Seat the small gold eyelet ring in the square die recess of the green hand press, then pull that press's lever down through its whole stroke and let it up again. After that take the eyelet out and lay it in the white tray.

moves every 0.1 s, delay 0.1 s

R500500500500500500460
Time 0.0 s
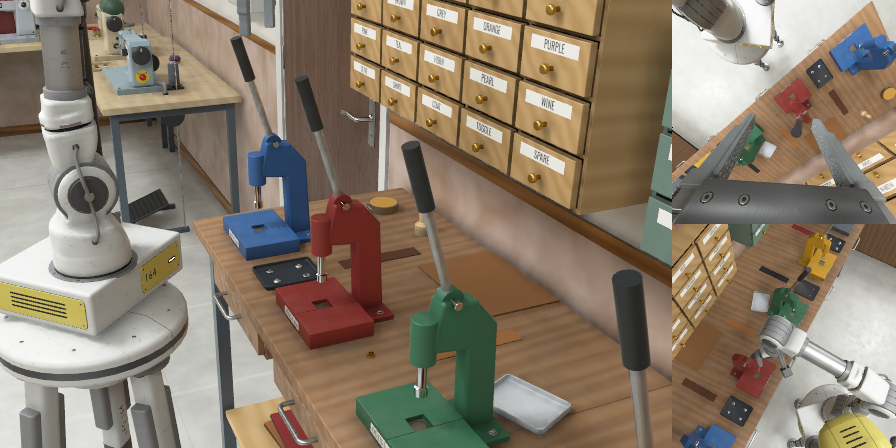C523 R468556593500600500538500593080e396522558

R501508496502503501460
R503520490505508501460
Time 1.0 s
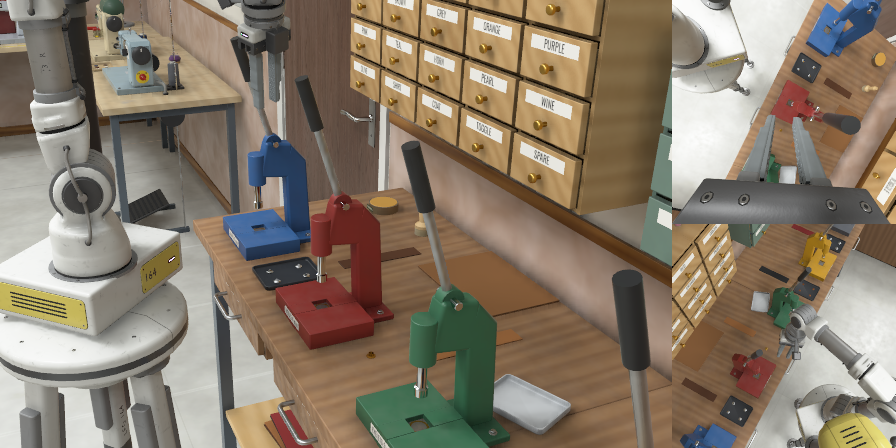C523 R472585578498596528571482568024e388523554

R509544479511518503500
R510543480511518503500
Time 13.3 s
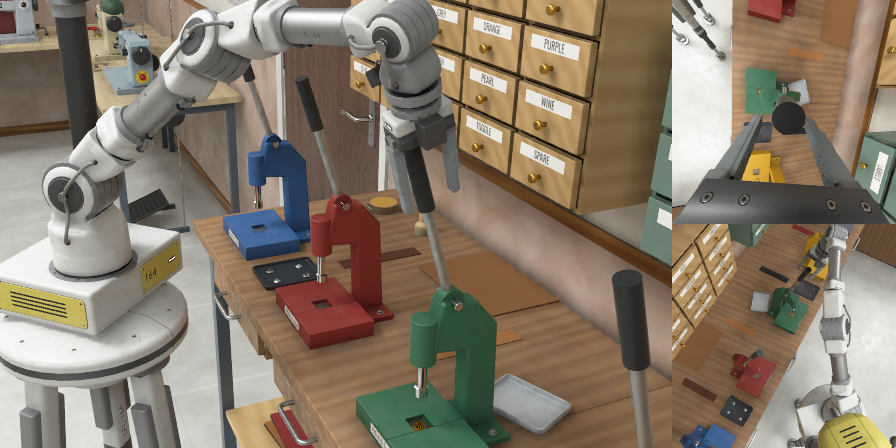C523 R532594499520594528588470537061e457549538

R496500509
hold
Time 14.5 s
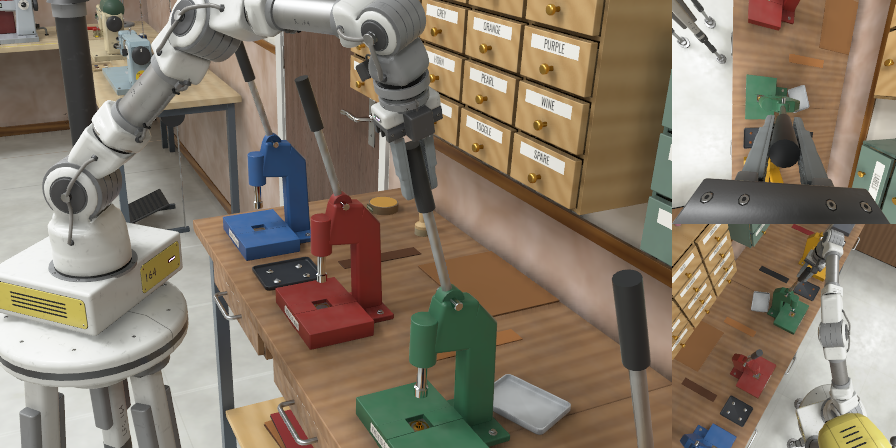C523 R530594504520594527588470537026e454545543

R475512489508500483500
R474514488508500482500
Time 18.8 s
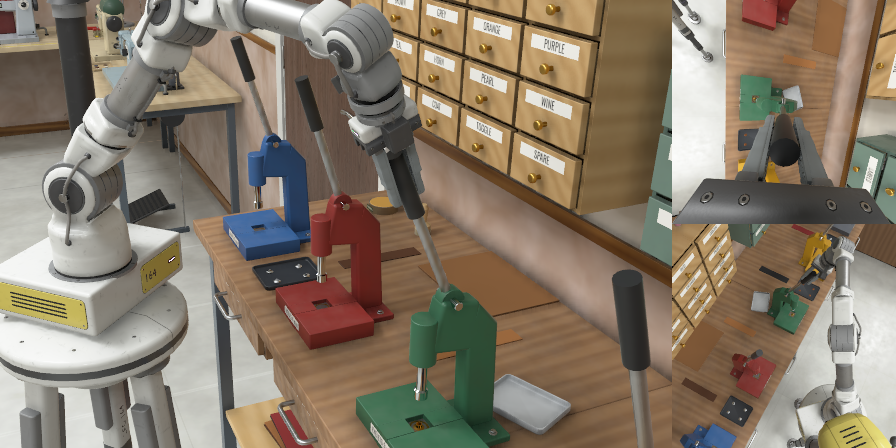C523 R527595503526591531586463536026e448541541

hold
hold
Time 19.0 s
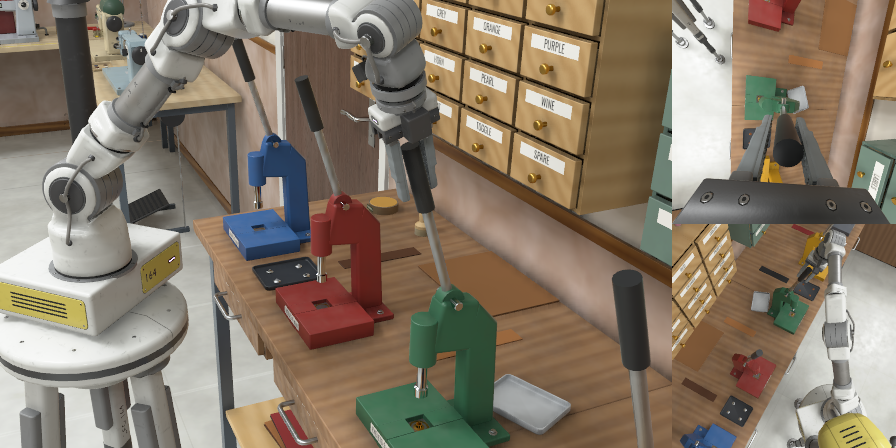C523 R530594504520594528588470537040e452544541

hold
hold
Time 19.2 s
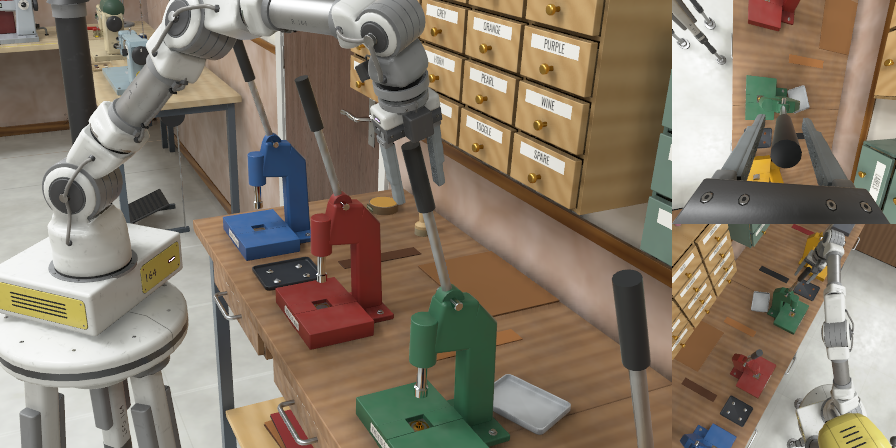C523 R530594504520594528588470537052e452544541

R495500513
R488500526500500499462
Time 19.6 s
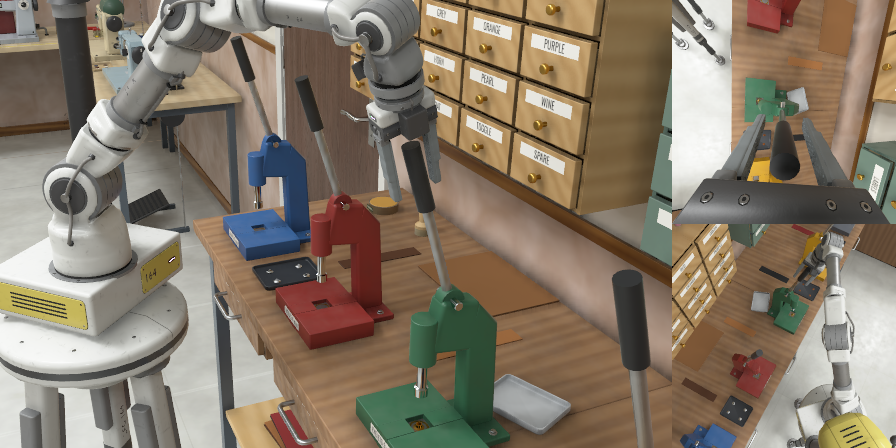C523 R527594510521594528588469537039e445538548

R467515527500513501500
R466519519500516501500
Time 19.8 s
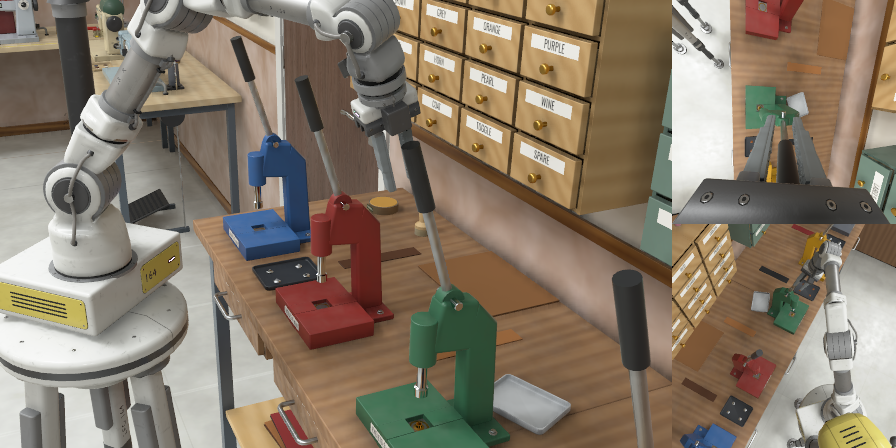C523 R523596515522594527589469533017e441535551

R465521513500518500500
R464522511500519500500
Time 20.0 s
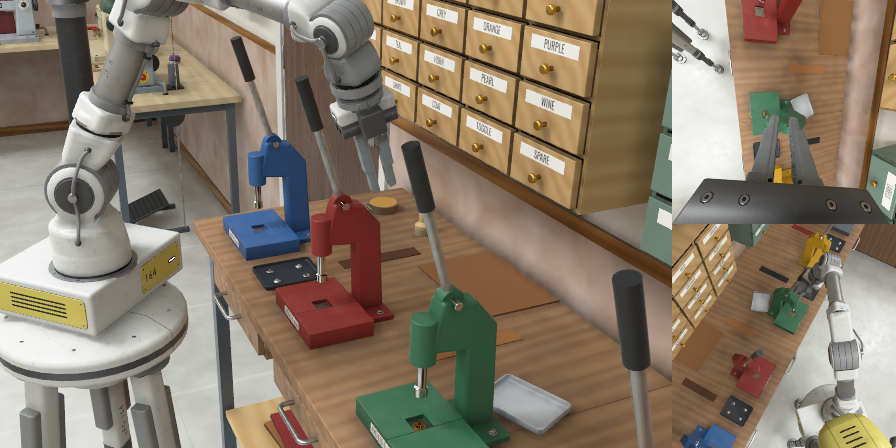C523 R515600520525594523593470521014e428528555

R464521511500519500500
R465522511500518501500
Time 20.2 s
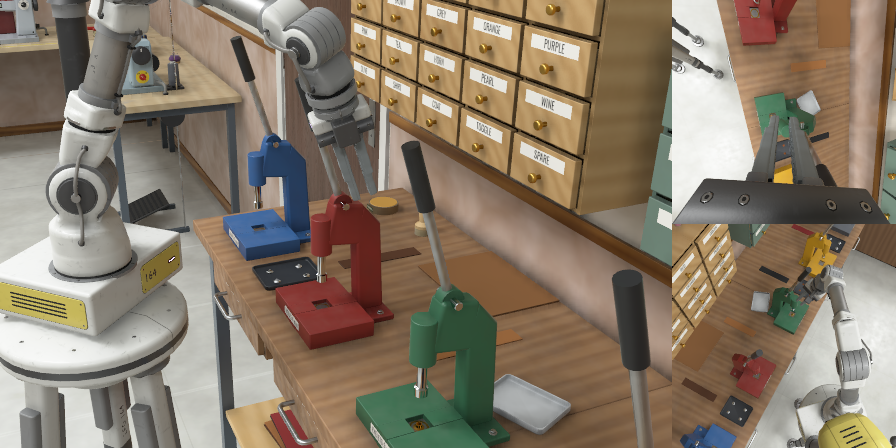C523 R510603522528594521594469512014e423526556

R470519510500516501500
R476515508500513501500
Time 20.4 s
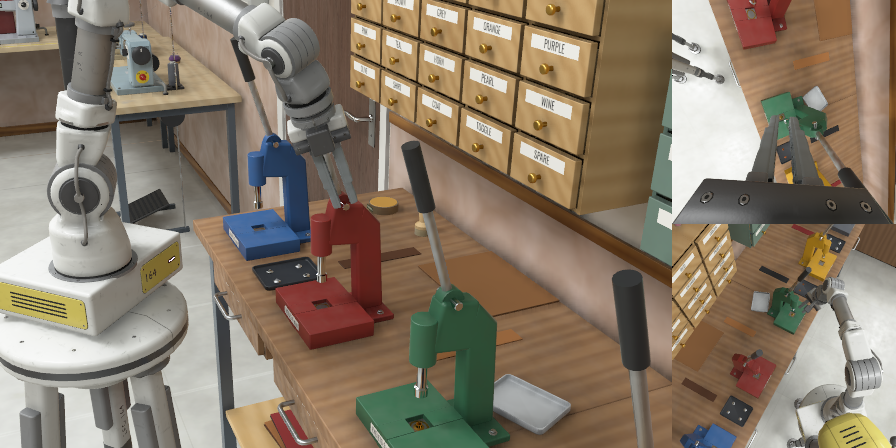C523 R503608524530594517595469500014e414524556

R485509505500508500500
hold
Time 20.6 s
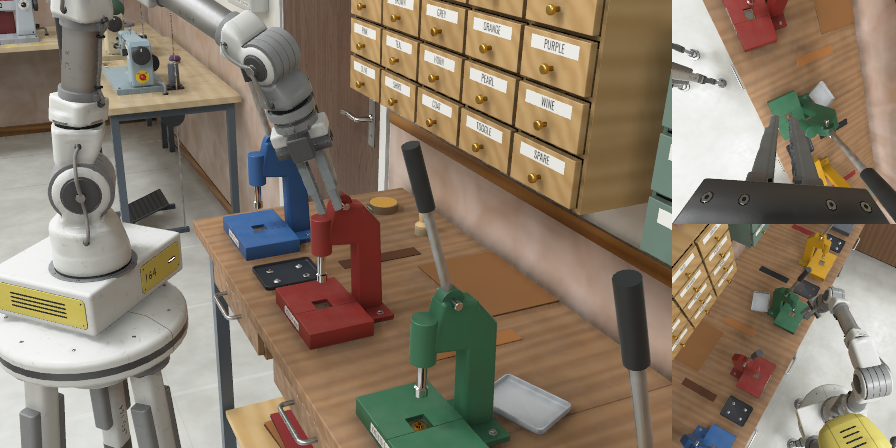C523 R498611526531594514595470491014e407523555

hold
hold
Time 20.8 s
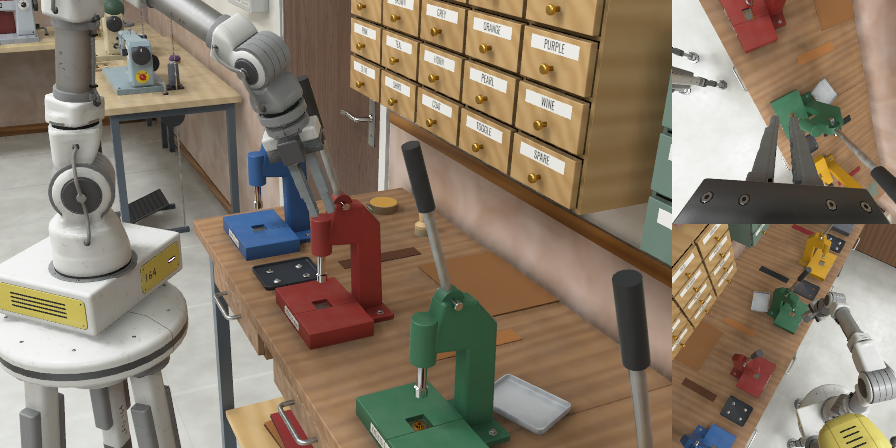C523 R496612526532594513594469488014e404523555

hold
R501501500
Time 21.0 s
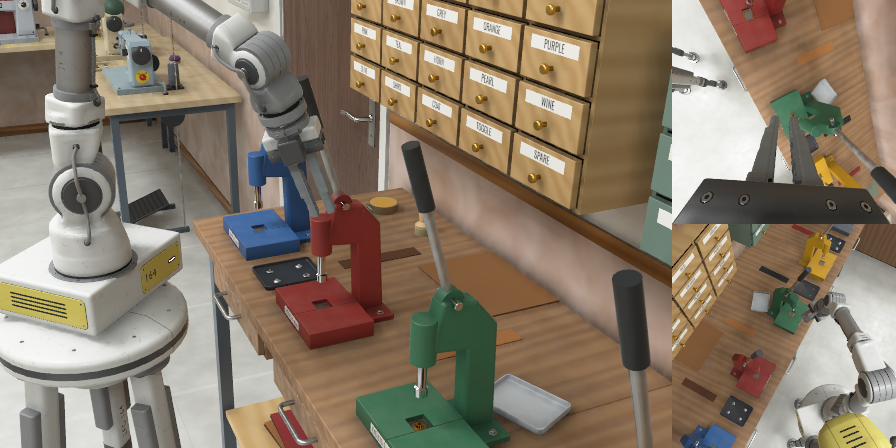C523 R496612526532594513594469488014e404523555

R503504498500502500500
R506509496498505500500
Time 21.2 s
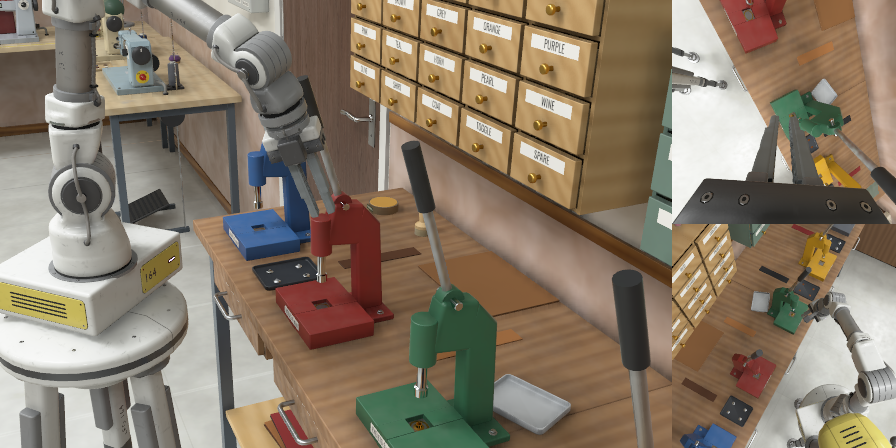C523 R497612526532594513594469488014e405523555

R510515492497509500500
R514522490496512500500
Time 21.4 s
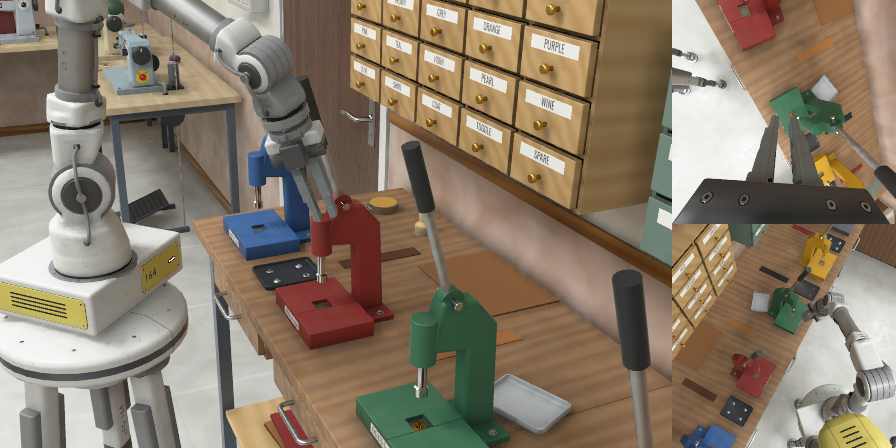C523 R498614525533594511594469485014e406523555

R517530486496516499500e524504502
R519536484496519498500e527505499
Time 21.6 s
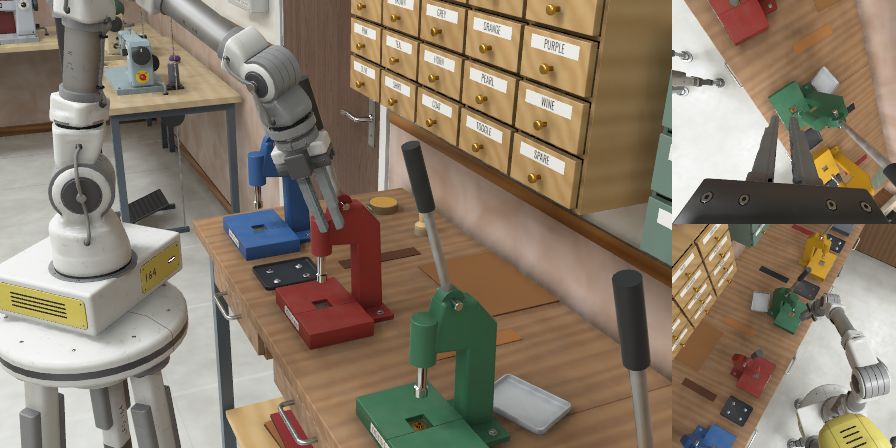C523 R502620523533594504592469475014e412524556

R520542481496521496500e531507496
R520548480497523495500e535510493
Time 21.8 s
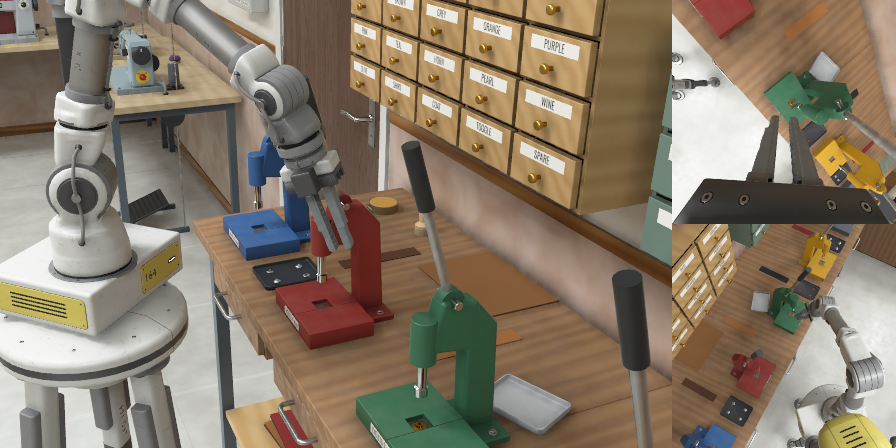C523 R504626520535594499588467466014e415524556

R518553480499525494500e537512488
R515556481501527492500e538515482
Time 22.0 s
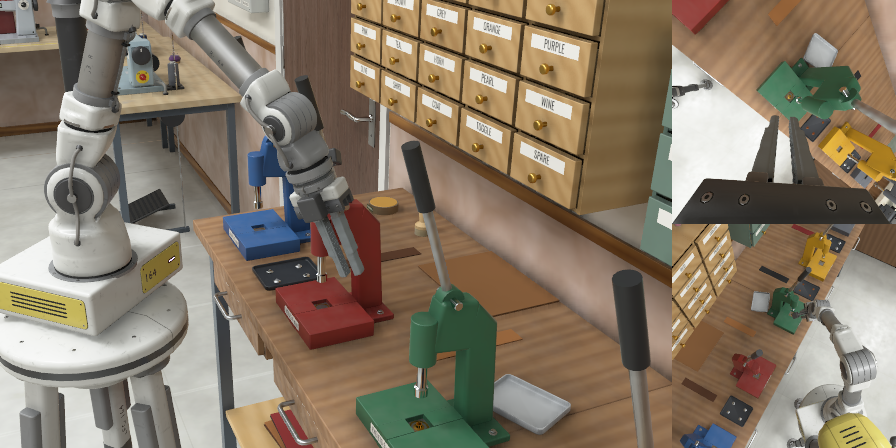C523 R509638515537592490578463450014e425527553

R512558484503527490500e537517476
R509557488505527488500e535520470
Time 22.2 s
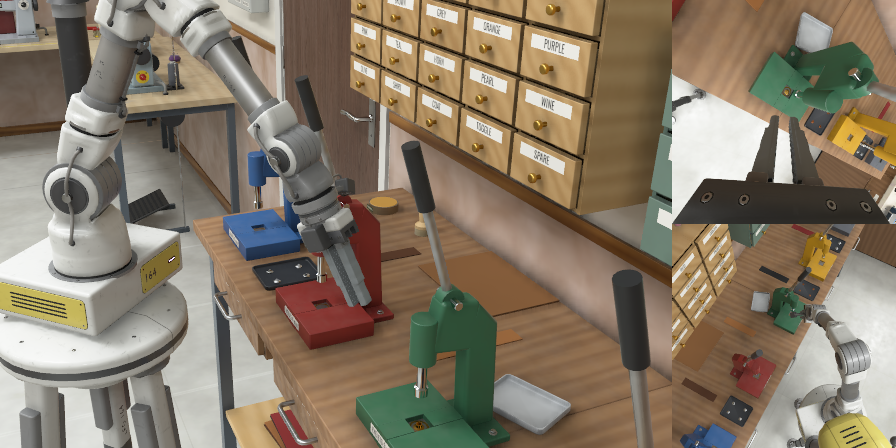C523 R512649512540590484566459437014e433531549

R506555491508528486500
R505549496511528484500
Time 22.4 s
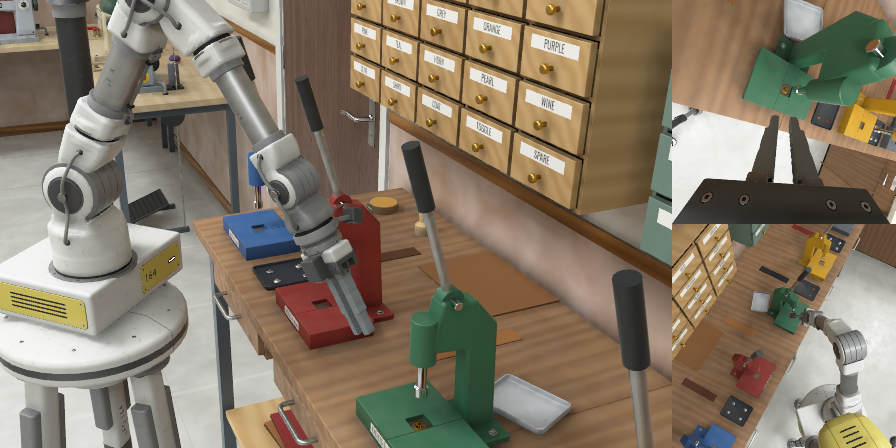C523 R513658510544588481554458427014e436533546

R503542500513528483500e520526454
R503533502515528482500e515526455
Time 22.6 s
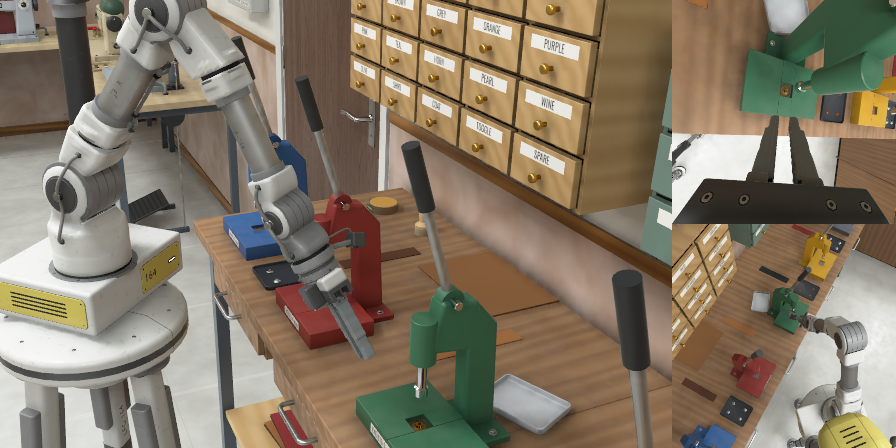C523 R514669509550584478529460413014e443540533

R504524505516526481500e509526456
R504515505516525481500e503525455
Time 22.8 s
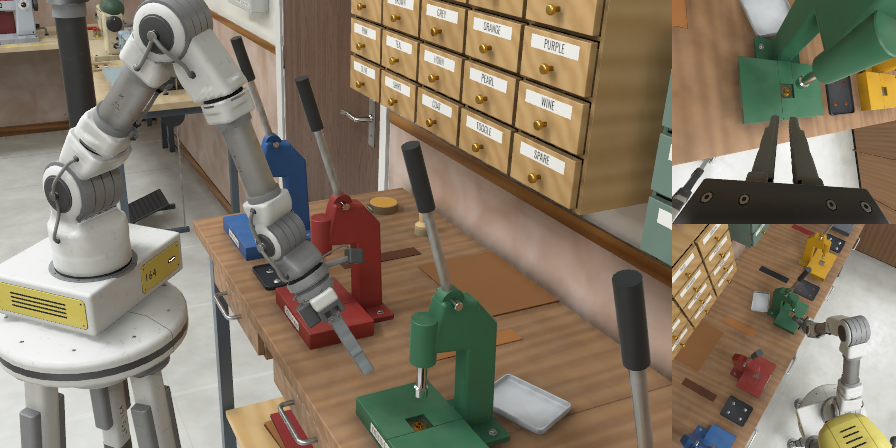C523 R514673510555580477513465407014e445542529

R503508504516523481500
R503501502515521482500
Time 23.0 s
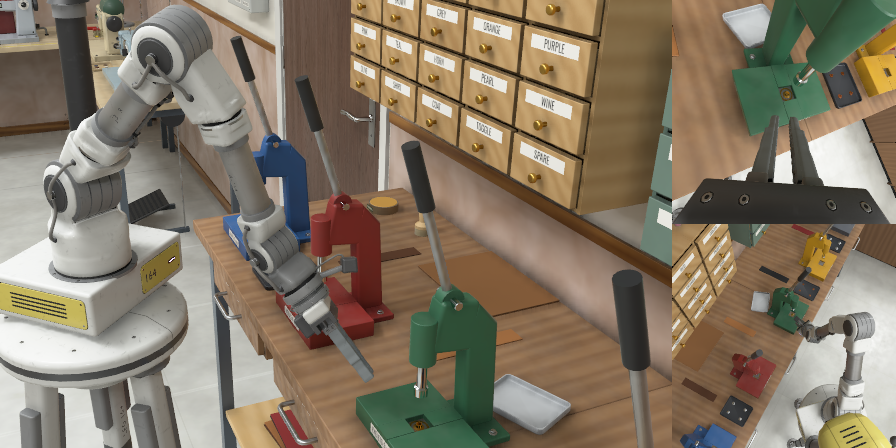C523 R515676511562574475489477403014e445549517

R503498501514519484500e494519467
R503495500511515487500
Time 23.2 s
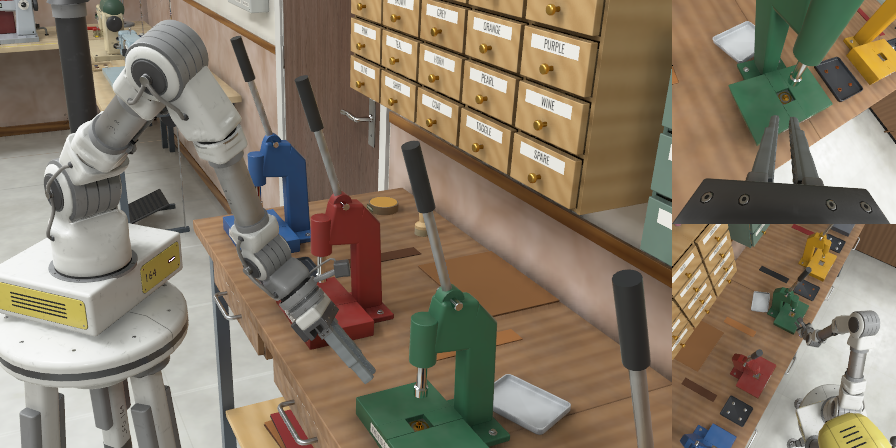C523 R516675512567569474474488404014e444553511

R502495500509512490500e494513478
R501496499505507493500
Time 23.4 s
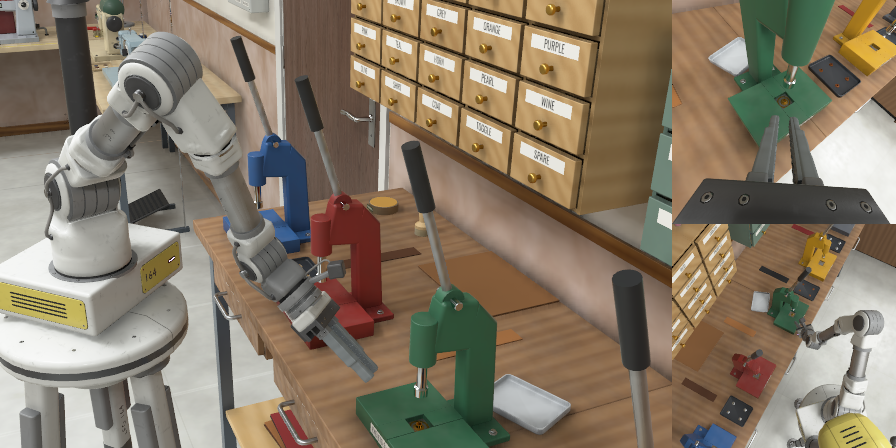C523 R516674511570566472465496406014e443555506

R501498499503504496500
hold
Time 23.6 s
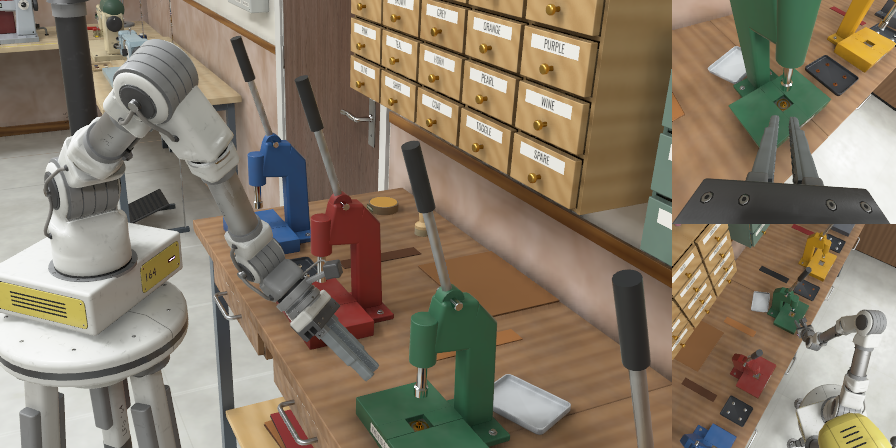C523 R516674511571565471462499407014e442556505

R500500501
hold
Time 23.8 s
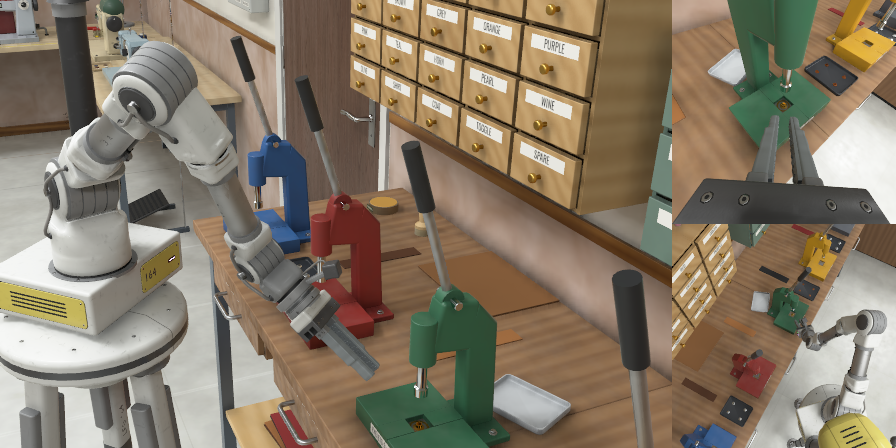C523 R516674511571564471462500408014e442557504

hold
R512510495
R524520491
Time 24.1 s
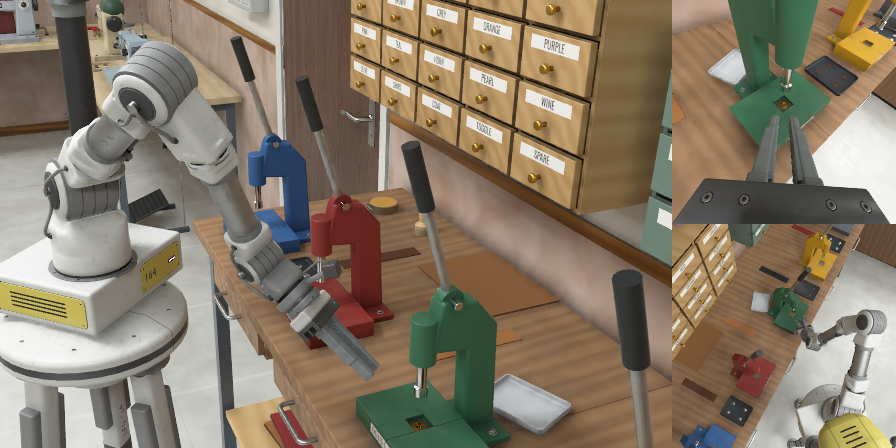C523 R517675511571564471462500408014e443558504

R534528487
R535527487
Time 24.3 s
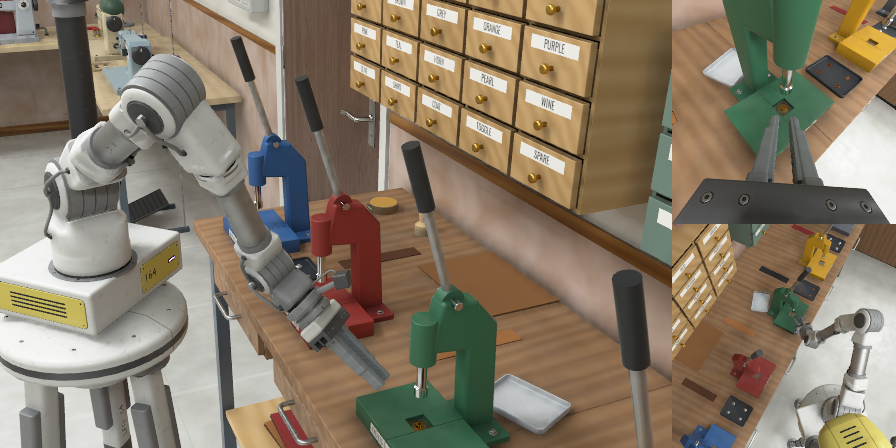C523 R522679509571564471462500407014e445561503

R531522487
R527518489
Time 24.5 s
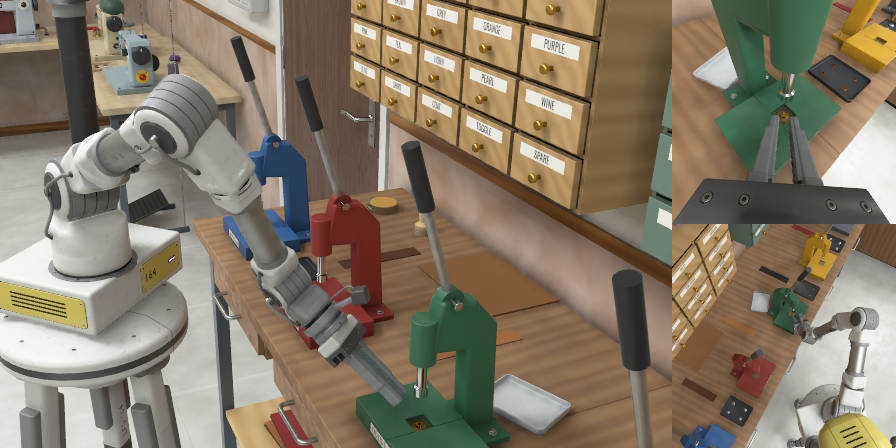C523 R530685506571564471462500408014e451569501

R519515493
R511514496
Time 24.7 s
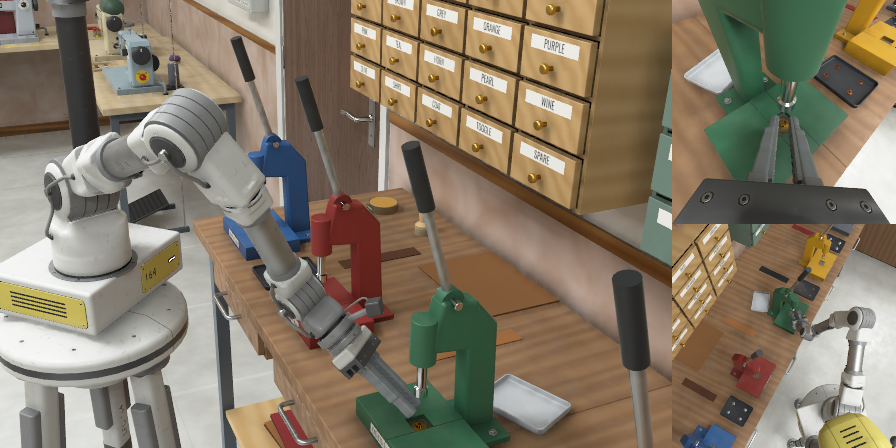C523 R534687504571564471462500408014e452571500

R505512498
R502509499
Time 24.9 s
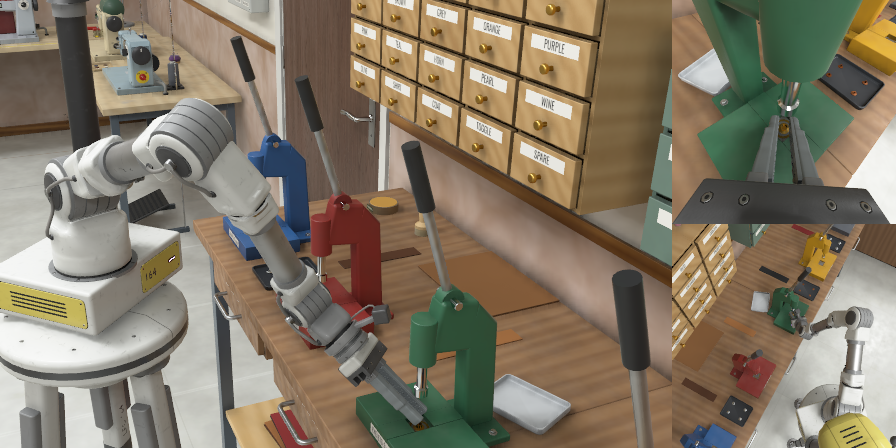C523 R535690504571564471462500407014e454574500

hold
R500502500
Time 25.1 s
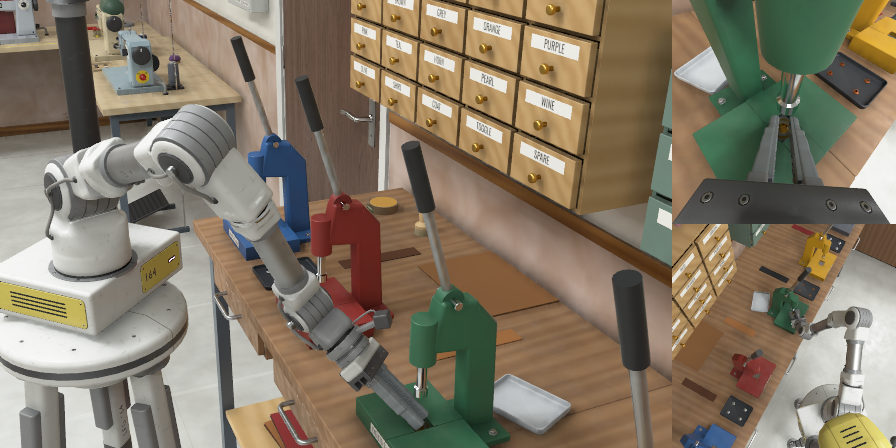C523 R536692504571564471462500407014e454577499

hold
R499500500500500500496
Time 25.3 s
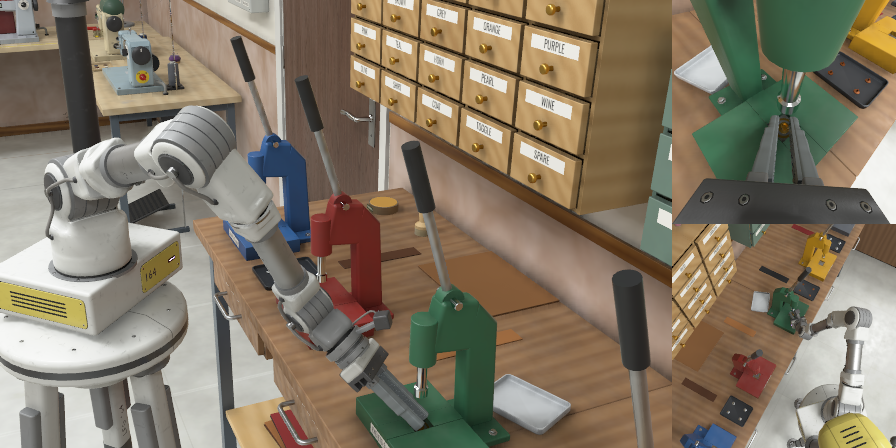C523 R536692503571564471462500407014e454577499

hold
R500500500500500500497
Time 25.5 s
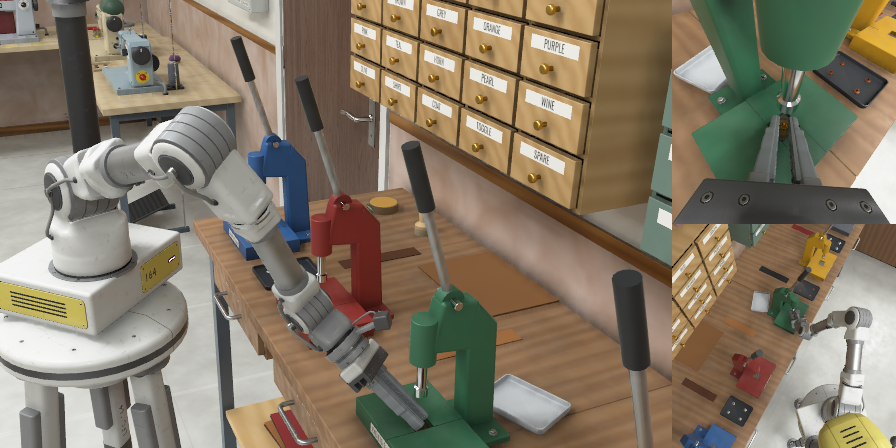C523 R535692503571564471462500407010e454577499

R500500500500500500497
hold
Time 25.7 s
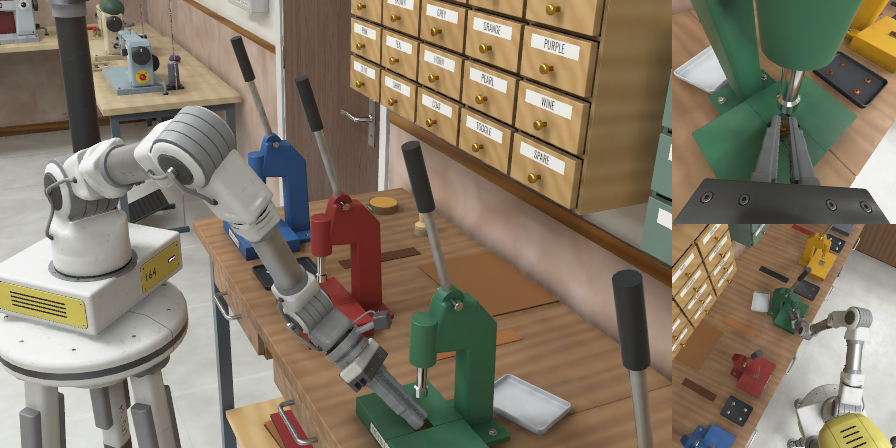C523 R535692503571564471462500407010e454577499

R500500500
hold
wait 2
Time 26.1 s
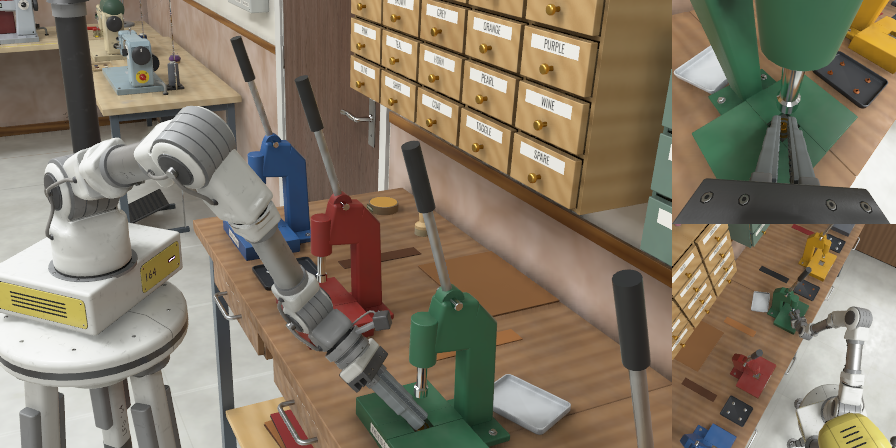C523 R536692503571564471462500407010e454577499

R498491501
R494482503
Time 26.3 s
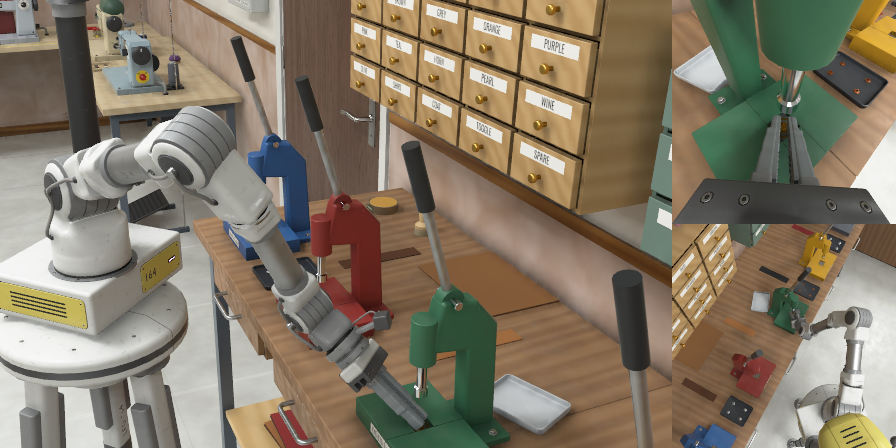C523 R536692503571564471462500407010e454577499

R482475511500501500500
R474476522499502499500e492474512
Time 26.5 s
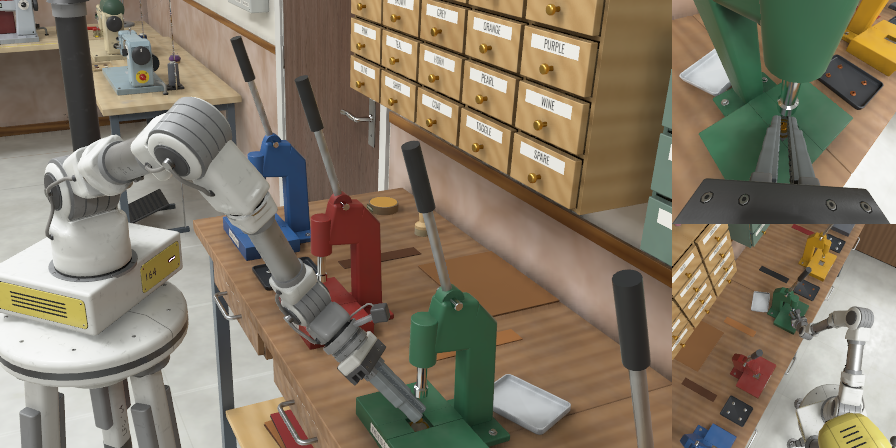C523 R534687504571564471462500407010e453574500

R488483535498503497500e509487521
R511491546498505495500e528502530
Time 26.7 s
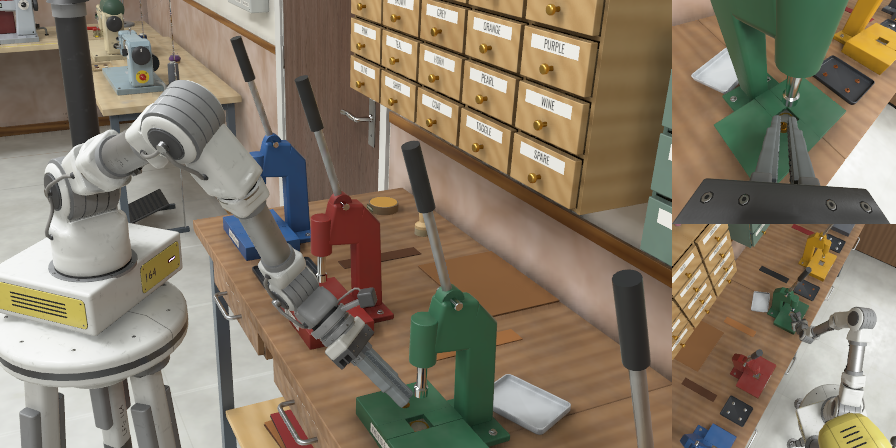C523 R529683509571564470461500408010e451569502

R531497548498507495500e538513536
R539499546498508497500
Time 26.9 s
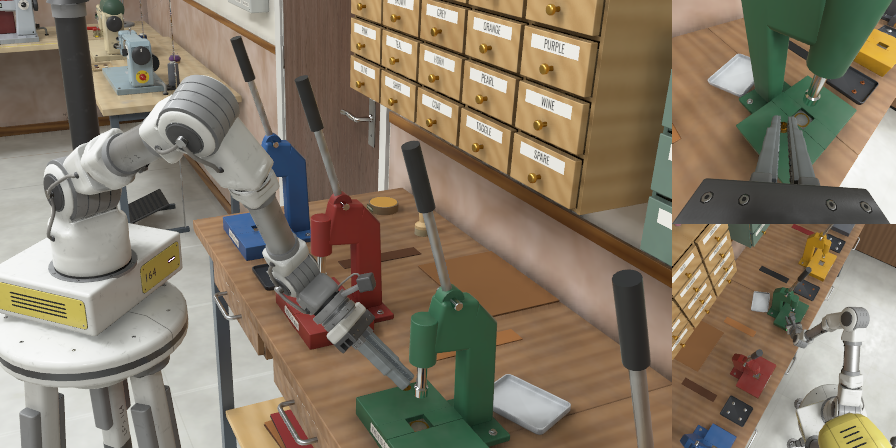C523 R534682520572560465456500410010e459570510

R544498541499509499500
R547497536501509501500
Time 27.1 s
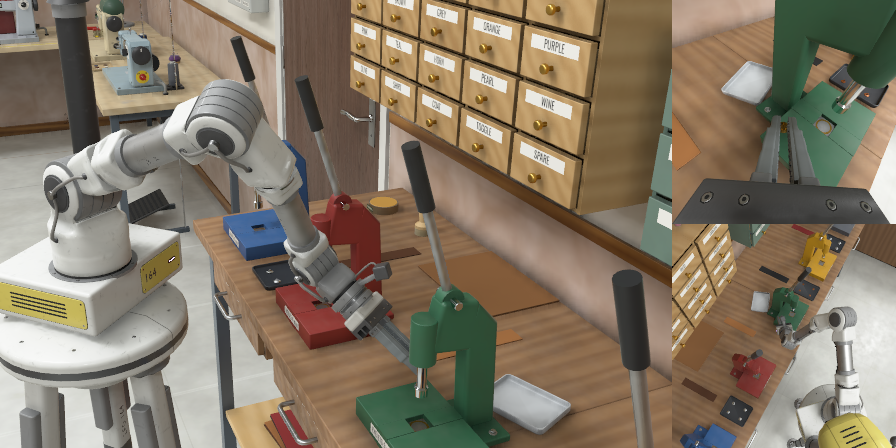C523 R540681526571559461453500412010e463571514

R550495528502509502500
R553495522503509504500
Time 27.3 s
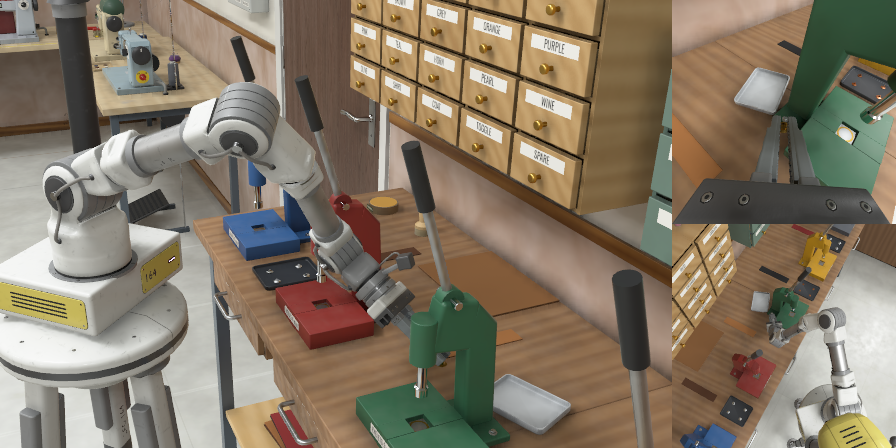C523 R550681533568560458447500415010e469574522

R555500508503508504500
R554505495502505503500
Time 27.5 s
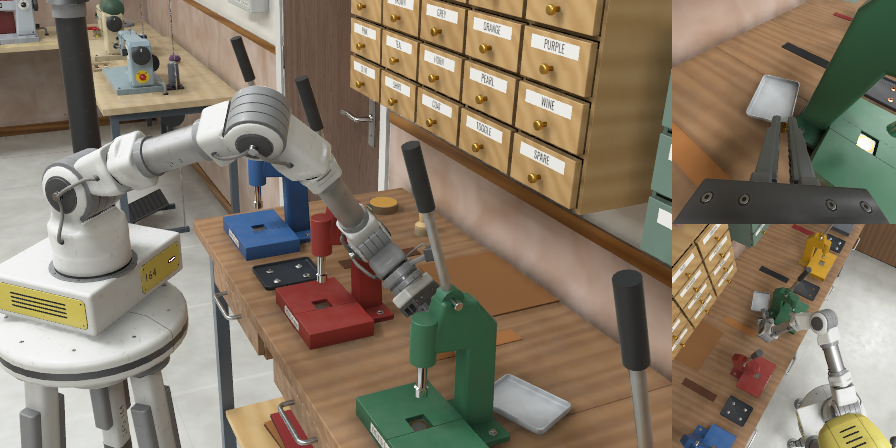C523 R563680537563563454441500419010e475579530

R547510483
R536510479500501500500
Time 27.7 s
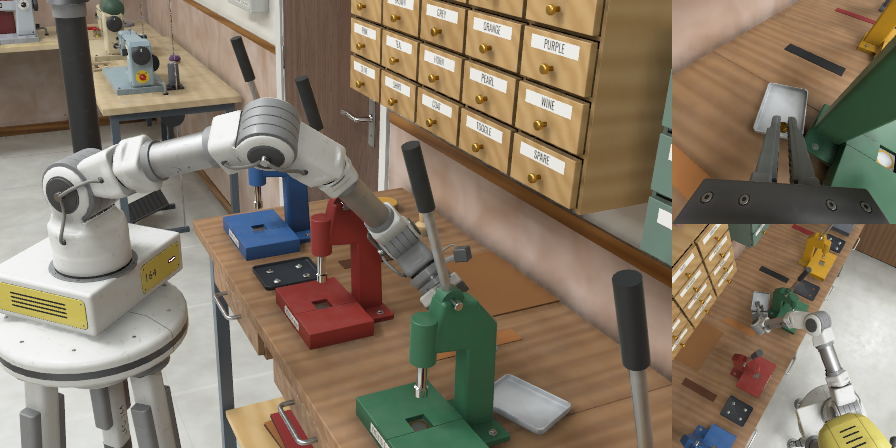C523 R571681535561564453439500420010e477582531

R521508484500500500500
hold
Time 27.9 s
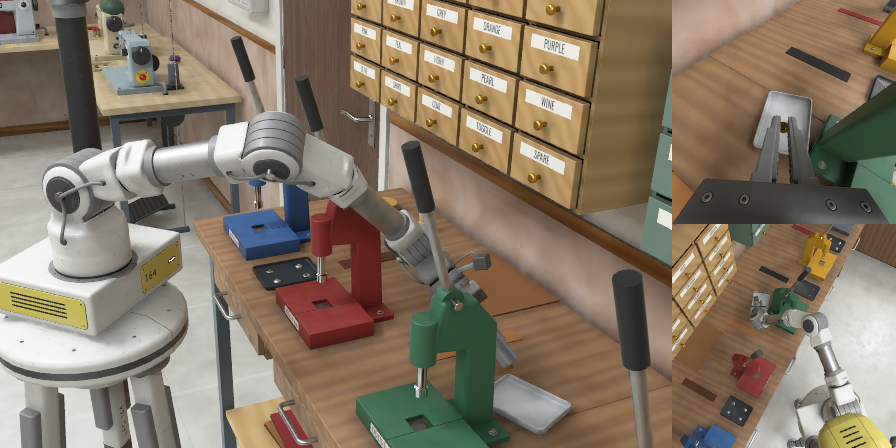C523 R577683531560564453439500421010e479587532

hold
hold
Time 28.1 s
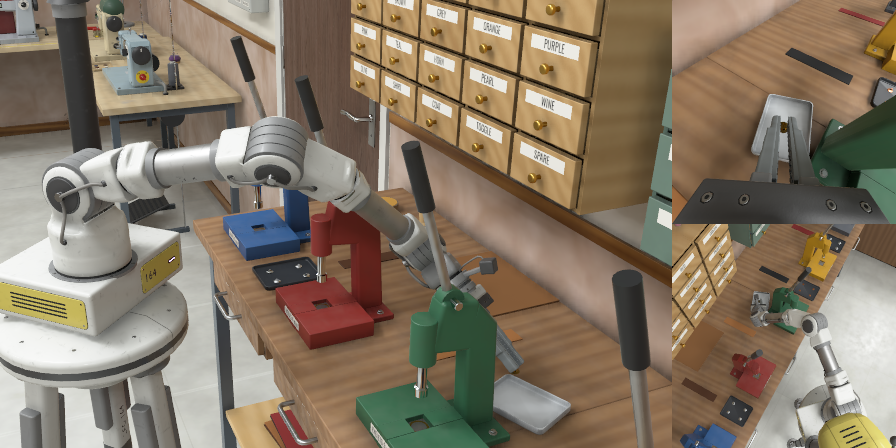C523 R578684530561564453439500421010e479589532

hold
R501513497
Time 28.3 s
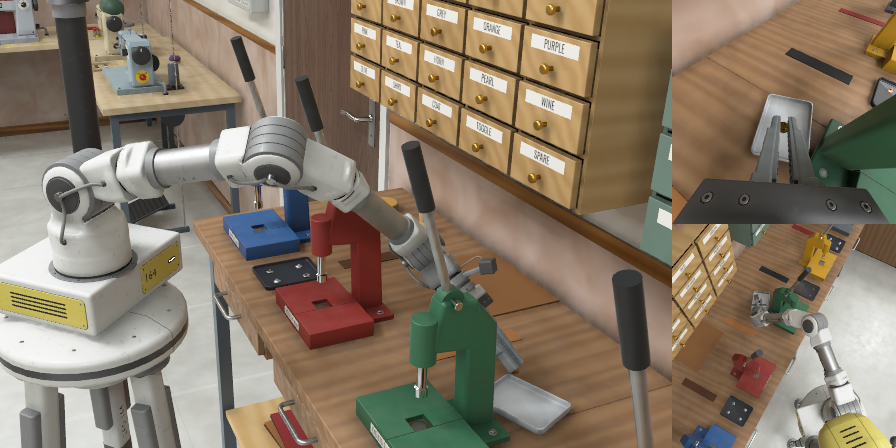C523 R578684530561564453439500421010e479589532

R502526495
R502533494
